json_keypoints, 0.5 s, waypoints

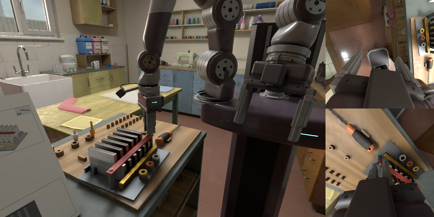R 201 -364 98, 0 0 -100, 63 78 0, 16. L 288 -39 214, 27 -11 -96, -40 -92 -1, 94. Base. Camera 678 -71 365, -84 -43 -33, -46 89 1
{"right": {"points": [200.4, -364.1, 218.0, 189.3, -378.2, 98.0, 212.1, -350.0, 98.1]}, "left": {"points": [255.7, -26.0, 328.8, 265.6, -91.8, 213.8, 310.9, 12.8, 214.4]}, "base": [0.0, 0.0, 0.000]}

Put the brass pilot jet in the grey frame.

{"right": {"points": [210.1, -438.6, 259.2, 200.1, -463.2, 139.4, 218.5, -415.4, 139.0]}, "left": {"points": [254.8, -25.1, 329.2, 264.8, -90.9, 214.2, 310.1, 13.7, 214.7]}, "base": [0.0, -0.1, 0.000]}
